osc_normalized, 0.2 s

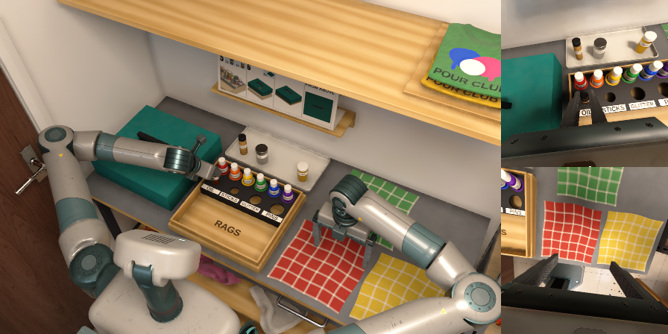R 476 -215 195, 0 0 -100, 0 -100 0, 128. L 612 296 99, 57 0 -82, 0 -100 0, 20. Base. Camera -209 -431 1404, 52 37 -77, 51 -86 -7

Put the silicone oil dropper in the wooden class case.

[0.000, 0.000, 0.000, 0.000, 0.000, 0.000, -1.00, -0.002, 0.003, -0.028, 0.000, 0.000, 0.000, 0.73, 0.000, 0.000, 0.000]
